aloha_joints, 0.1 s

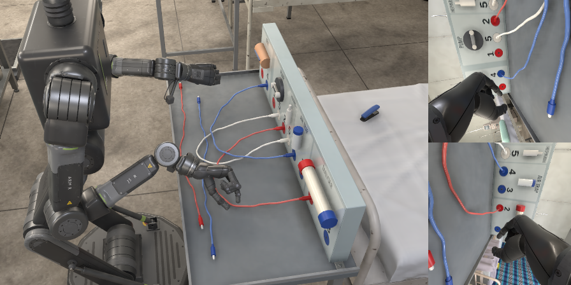R joints -17 12 -18 128 -41 -61 -13, 367 -271 101, 35 -74 -58, 92 39 6, 11, tips 15 29 125, 16 65 125, 6 44 74, -10 40 66, -21 39 59. L joints -11 30 -20 126 -29 -63 -5, 395 305 101, 41 70 -58, -88 46 -6, 11, tips 15 -29 124, 16 -65 125, 7 -44 74, -10 -40 66, -21 -40 59. Torso joints 378. Base. Camera 221 -1033 1064, 9 72 -69, 99 -14 -1
[-0.194, 0.526, -0.349, 2.197, -0.498, -1.093, -0.081, 0.11, 0.015, -0.029, 0.124, 0.016, -0.065, 0.125, 0.007, -0.044, 0.074, -0.010, -0.040, 0.066, -0.021, -0.040, 0.059, -0.299, 0.218, -0.306, 2.231, -0.714, -1.069, -0.232, 0.11, 0.015, 0.029, 0.125, 0.016, 0.065, 0.125, 0.006, 0.044, 0.074, -0.010, 0.040, 0.066, -0.021, 0.039, 0.059, 0.378, 0.000, 0.000, 0.000]

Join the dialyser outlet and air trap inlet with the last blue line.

[-0.200, 0.407, -0.365, 2.186, -0.653, -1.208, -0.042, 0.11, 0.015, -0.029, 0.124, 0.015, -0.066, 0.125, 0.006, -0.043, 0.073, -0.010, -0.040, 0.066, -0.021, -0.039, 0.059, -0.309, 0.214, -0.309, 2.226, -0.818, -1.187, -0.115, 0.11, 0.014, 0.029, 0.125, 0.016, 0.065, 0.125, 0.006, 0.044, 0.074, -0.010, 0.040, 0.066, -0.021, 0.039, 0.059, 0.378, 0.000, 0.000, 0.000]
